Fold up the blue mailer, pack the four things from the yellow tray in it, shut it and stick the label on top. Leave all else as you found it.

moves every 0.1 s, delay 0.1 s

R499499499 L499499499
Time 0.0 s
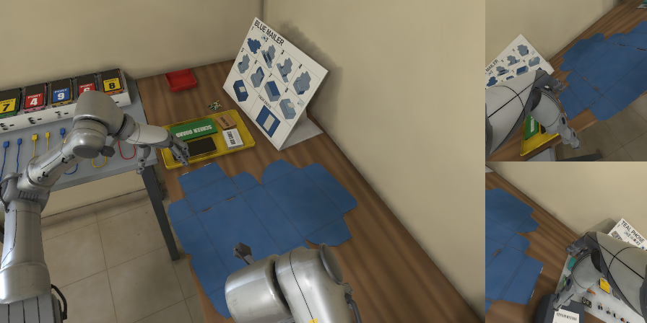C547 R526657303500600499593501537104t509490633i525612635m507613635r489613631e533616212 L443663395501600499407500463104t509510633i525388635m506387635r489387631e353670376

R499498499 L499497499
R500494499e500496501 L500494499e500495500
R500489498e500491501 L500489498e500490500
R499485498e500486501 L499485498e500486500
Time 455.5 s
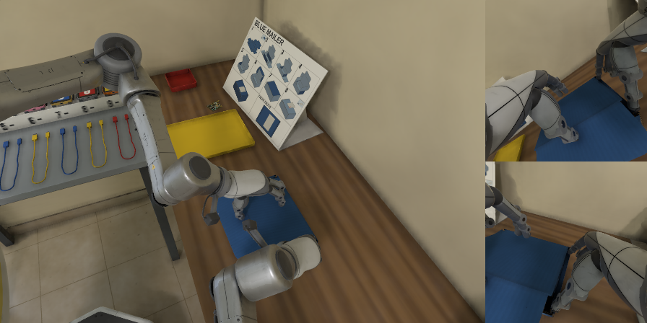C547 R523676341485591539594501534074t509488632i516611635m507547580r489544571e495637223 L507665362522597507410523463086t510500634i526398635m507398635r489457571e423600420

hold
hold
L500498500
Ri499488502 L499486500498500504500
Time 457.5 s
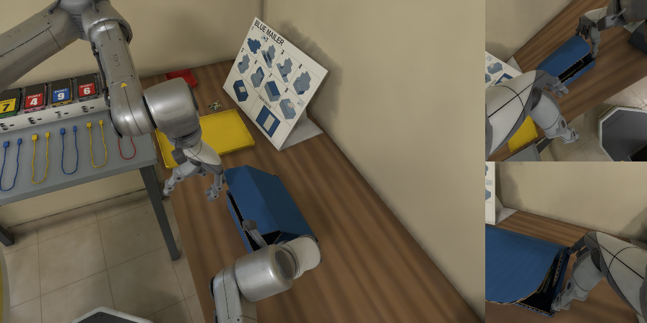C547 R523676341485591539594501534074t509488632i517610635m507547580r489544571e495637223 L468643357456588481419452466086t510500634i526398635m507398635r489457571e413572428

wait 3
Ri499488502
Lt500499501i500498500
Lt502485503i501486496m500492500r500501504
Lt508452501i502470488m499476499r499496528
Lt514424487i502460479m499457490r495458556
Lt517416468i502464476m498452480r492401539
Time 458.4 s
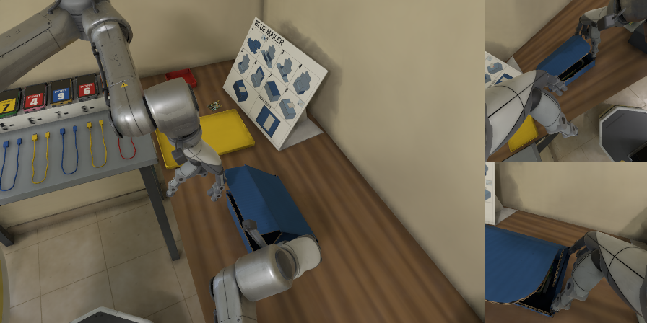C547 R523676341485591539594501534074t509488632i517610635m507547580r489544571e495637223 L468643357456588481419452466076t515471637i527376628m506381635r489457589e413572428

Lt512443470i501480485m499463478r492394504
Lm499480484r497429476
Lt502493494i500500499m499492492
Lt500501500i501507506m499515511r501500500
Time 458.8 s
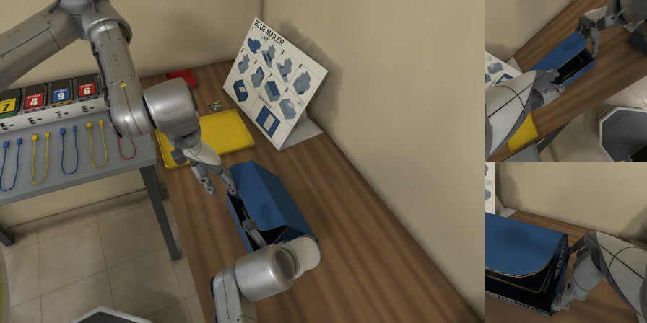C547 R523676341485591539594501534074t509488632i516610635m507547580r489544571e495637223 L468643357456588481419453466042t529401607i528349609m505337613r481347609e413572428

Lt499504500i502513511m500576523r502539523
Lt499508497i503524518m501614487r506595511
Lt499510495m501594446r508607462
Lt499511497i501513508m501544437r506569434
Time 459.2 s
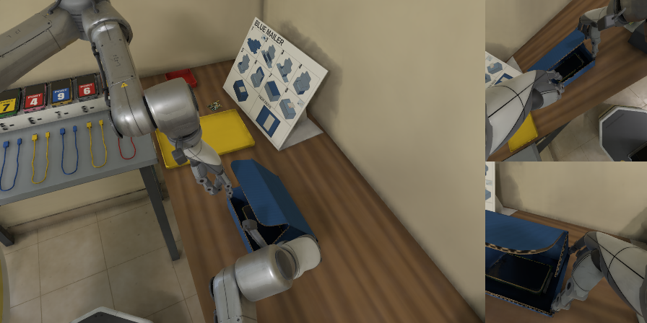C547 R523676341485591539594501534074t509488632i516610635m507547580r489544571e495637223 L468643357456588481419452466000t529405605i531368624m505436621r485417628e413572428

Lt499507499i500510504
Lt500503499
Lt500502500m500500495r500499495
Lt500501500m500500497
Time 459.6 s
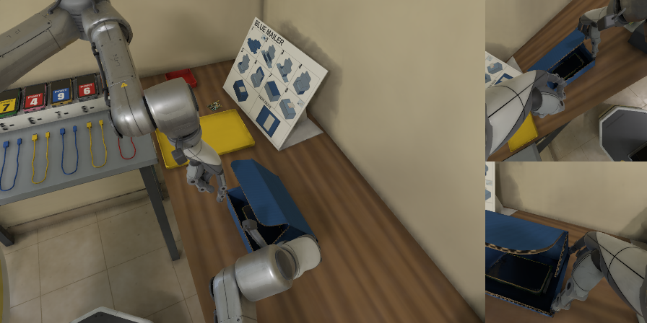C547 R523676341485591539594501534074t509488632i516610635m507547580r489544571e495637223 L468643357456588481419452466000t527413601i531381631m506457572r489460565e413572428

hold
Lt500501500
hold
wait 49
L508491504498500504500
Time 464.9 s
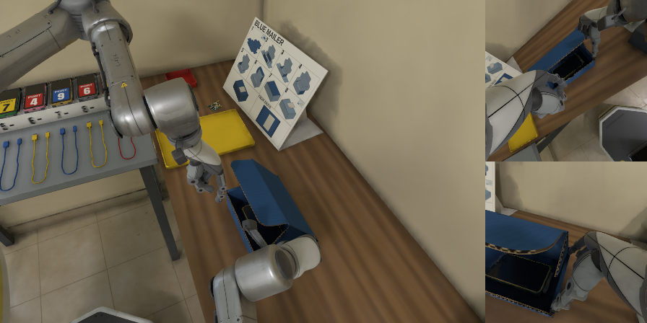C547 R523676341485591539594501534074t509488632i516610635m507547580r489544571e495637223 L468643357456588481419452466000t527415601i531381631m505456570r489459563e413572428

L516482507496500508500
L521477508496500510500
L520479508496500509500
L517489507497500506500
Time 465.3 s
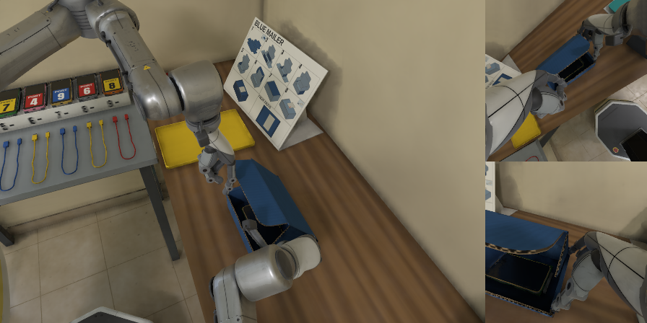C547 R523676341485591539594500534074t509488632i516610635m507547580r489544571e495637223 L475634359445580476426441469000t527415601i531381631m505456570r489459563e416569424

L513500506
L507507504
L502511502
L498516500501500499500
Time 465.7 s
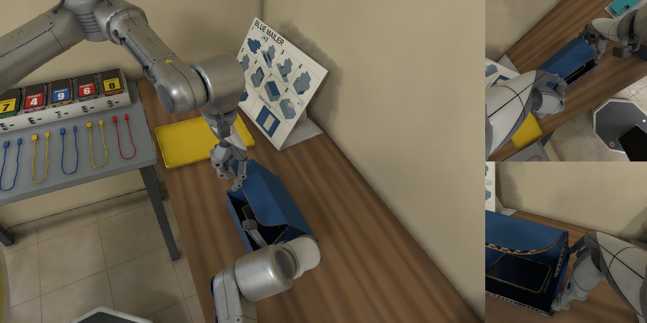C547 R523676341485591539594500534074t509488632i516610635m507547580r489544571e495637223 L479636361444579475427438470000t527415601i531382631m505456570r489459563e419571423

L496522499501500498500i500499500e500508502
L496527499502500496500
L497529500502500494500
L498529500502500493500i500495498
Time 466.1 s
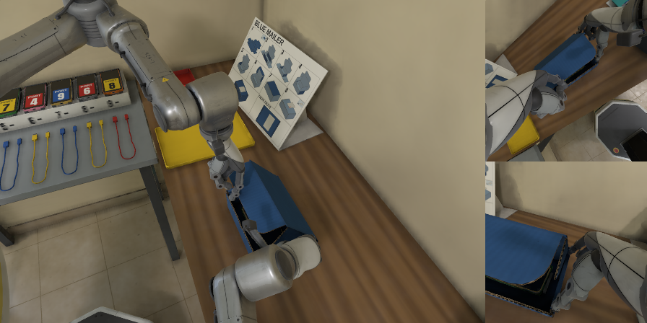C547 R523676341485591539594501534074t509488632i516610635m507547580r489544571e495637223 L478647360448582478424443469000t527415601i531385633m505456570r489459563e418575424

L500529501503499493500i500494498
L503527501503499493500i500493498
L504525502502500493500i500493497
L505523502502500493500i500494497
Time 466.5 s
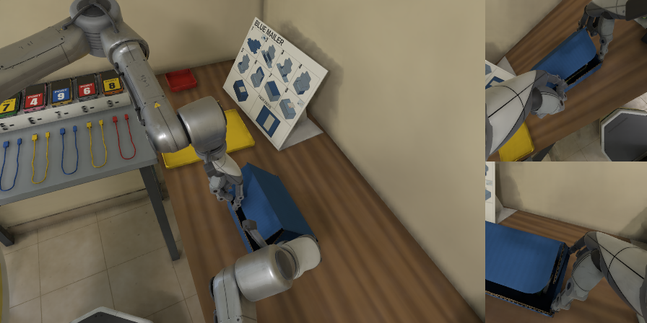C547 R523676341485591540594501534074t509488632i516610635m507547580r489544571e495637223 L479658361456588481419452467000t527415601i530383632m505456570r489459563e418582425

L504521502503500494500i501494497
L502514501502500496500
Li501495498
hold
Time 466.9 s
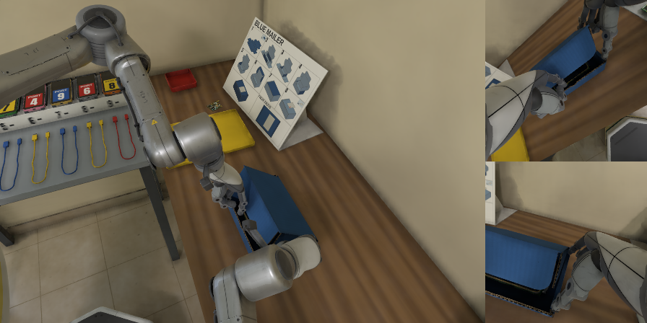C547 R523676341485591539594500534074t509488632i516610635m507547580r489544571e495637223 L480664361462591484416458465000t527415601i530381631m505456570r489459563e418587426

hold
hold
hold
Li502497499
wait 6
Li500498499
hold
hold
Li500499499
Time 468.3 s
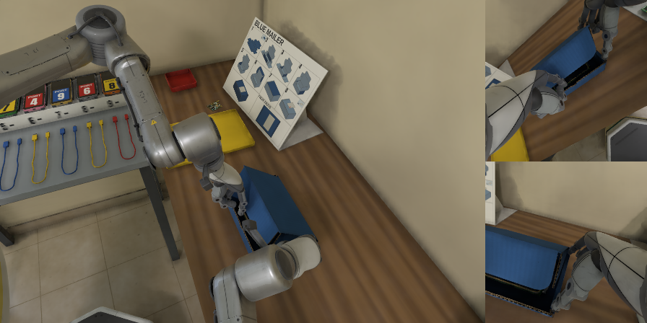C547 R523676341485591539594501534074t509488632i516610635m507547580r489544571e495637223 L480664361462591483416458465000t527415601i531381631m505456570r489459563e418587426

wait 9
Li500497499
hold
hold
hold
hold
hold
hold
hold
L500508501501500497500
L500516501502500495500
L500520501502500494500
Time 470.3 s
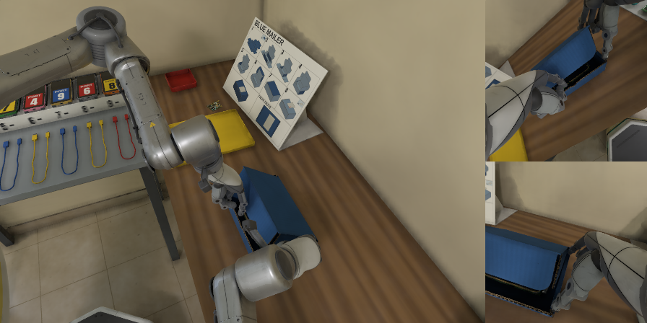C547 R523676341485591539594501534074t509488632i516610635m507547580r489544571e495637223 L480667361465592485414462465000t527415601i531382631m505456570r489459563e417589426

L500519501502500493500e500514500
L499518500502499494500
L499515500502499495500
L500509501
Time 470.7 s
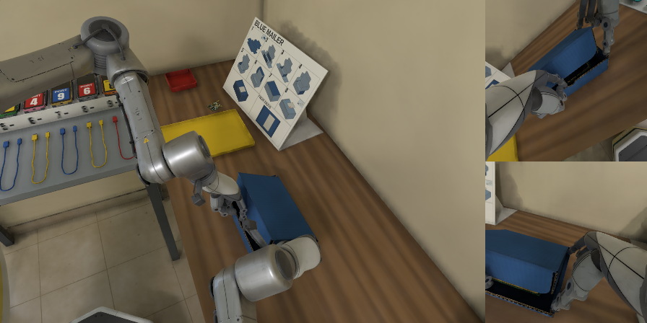C547 R523676341485591539594500534074t509488632i516610635m507547580r489544571e495637223 L480675361473596488412471463000t527415601i531382631m505456570r489459563e417595426

L500504501
Li500497499
hold
Li500497499
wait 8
Li500498499
hold
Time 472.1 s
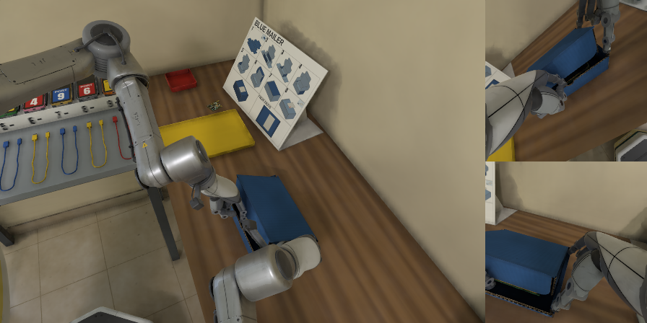C547 R523676341485591540594500534074t509488632i516610635m507547580r489544571e495637223 L480676361474596488411471463000t527415601i531381631m505456570r489459563e416596426

hold
Li499498499
hold
hold
hold
hold
Li500497499
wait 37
R499502497t501510503i499489502 Li500498498
R501492495499499501500t502512502i500490501
R505487495498493499500t502514501i500489500
R508485496496487497500t501510500i500492499
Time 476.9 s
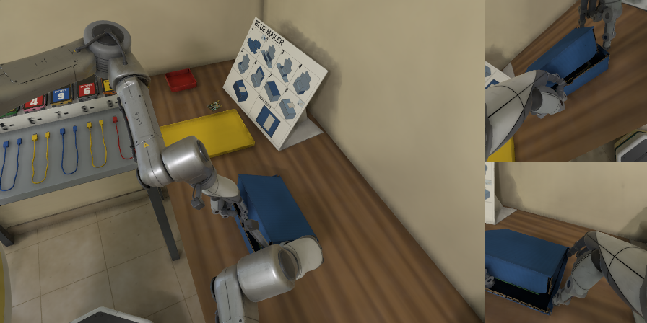C547 R524674340484591537593501538056t510500634i516599636m507547580r489544571e496634222 L481676362474596488412471463000t527415601i531380630m505456570r489459563e416595427

R511487496495483496500t502509498i500491495 Li500497499
R513489497495482496500t502509495i500490492e512469499 Li500500501
R513491497495481496500t502510492i500490490e511469500 Li500501501
R512491498495481496500t502509490i500491492e510471502 Li500501500
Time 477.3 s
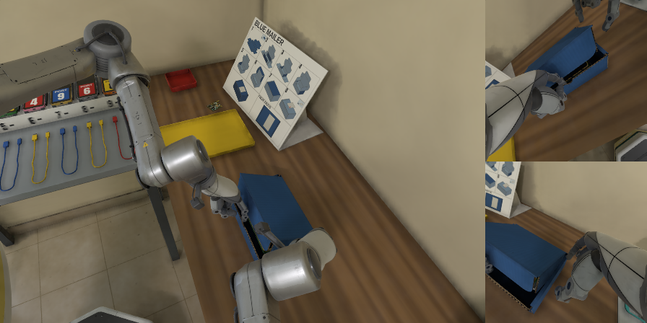C547 R529670337481595526580500560037t513513629i516585628m507547580r489544571e501621221 L480676361474596488412471463000t527415601i531379630m505456570r489459563e416595426

R509491500495482495500t502510493i501491496e510474507 Li500502501
R506491503496482495500t502509496i501490499e509478509
R501491507496481494500t501507499i500495500
R498491511495482494500t501505500i501496500 Li500503501
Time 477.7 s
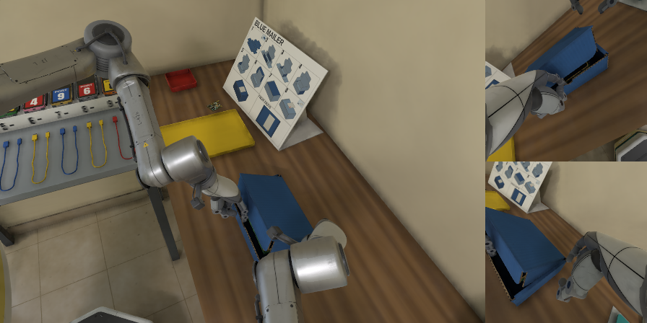C547 R532667338483597514561499580021t515524622i517574624m507547580r489544571e505612223 L481676361474596488412471463000t527415601i531379630m505456570r489459563e416595426

R493491516495482493500t500504500i500498500
R489492520496482493500t500504500 Li501504501
R487493522497482493500t500505498i501490497m500500498r500500499
R486495523497483493500t500501500i500499500m500501500r500499500 Li501504502
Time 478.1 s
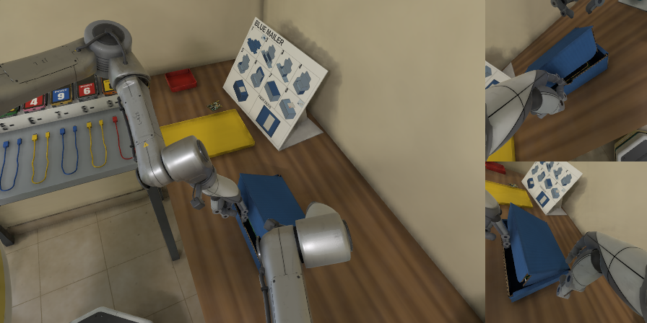C547 R529664345490599504537500593014t516529622i518571623m507547580r489544571e508607232 L481676361474596488412471463000t527415601i531380630m505456570r489459563e416595426

R485500526497484493500t500501500m500500501
R483505529498486494500r500500501
R483508529499489495500
R485510525499491497500
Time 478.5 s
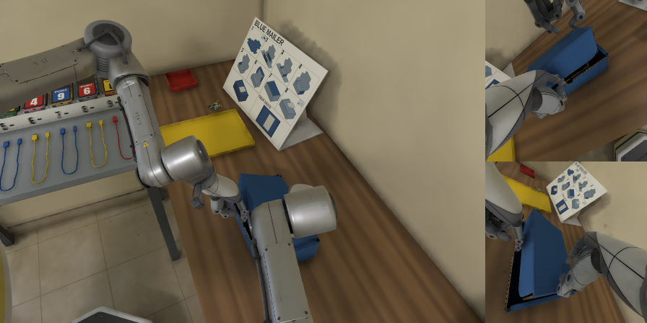C547 R523666356498600500517501598014t516530622i518572624m507547581r489543572e509608244 L481676361474596488412472463000t527415601i532381631m505456570r489459563e416595426

R489510515500495498500 L498502499501501498500i500503501
R492509504 L497504499502501495500
R494508498 L496505499503500493500
R495506497500500500500t500499500 L496506499503500492500
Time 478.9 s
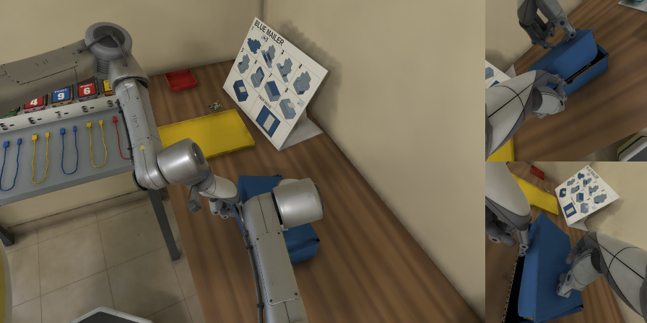C547 R520670360500600500513500599013t516530622i518572624m507547581r489544572e509611248 L480677361480598491410478463000t527415601i531382632m505456570r489459563e415598427

R495506497 L496507500503500491500
R495506498 L497506500503500492500i499501500
R497505498t500498502 L498503500502500495500
Li499499499
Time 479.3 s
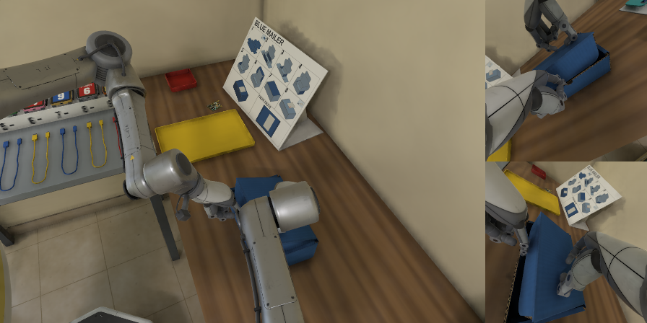C547 R519671360500600499512501599013t516530621i518572624m507547581r489544572e509611247 L480680361490599494408489462000t527415601i531385632m505456570r489459563e414603428

Rt499497502 Li499497499
Rt499497502 L499498500
Rt499496502 L499497500
R499504500500502500500 L499492501501501498500i499497499
R499505501500503500500t499496503 L498486501501502497500i499496499
Rt499496503 L499481501501502496500e498488503
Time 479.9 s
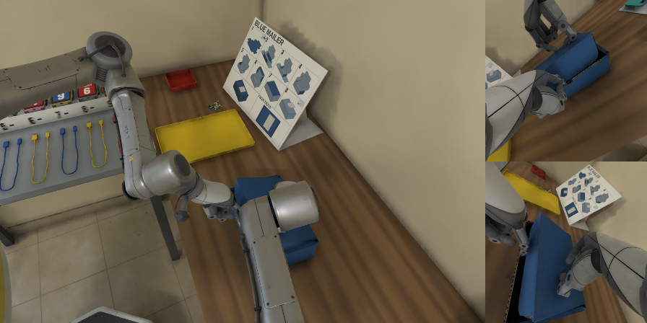C547 R519670360500600499514501599014t516529621i518572624m507547581r489544572e509611248 L479679362490599495408489463000t527415601i531384632m505456570r489459563e413602428

R497509498 L498478499501501495500i499495498
R497512497 L494477498i500494498
R497516497 L489477498
R496517498t499496505 L482476503501500497500i502489496
